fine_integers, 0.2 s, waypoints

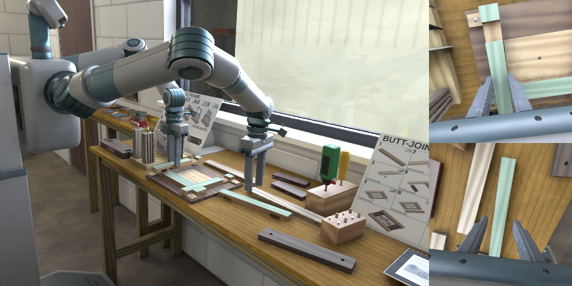R 498 -594 82, 0 0 -100, -99 -16 0, 54. L 449 -213 61, 0 0 -100, -1 -100 0, 32. Base. Camera -312 -1273 529, 65 71 -28, 74 -67 4
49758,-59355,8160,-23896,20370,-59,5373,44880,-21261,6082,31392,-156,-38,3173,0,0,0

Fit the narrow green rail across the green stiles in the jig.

49758,-59355,5160,-23895,20370,-53,5373,44880,-21261,4682,31398,-167,-39,0,-9,-23,2
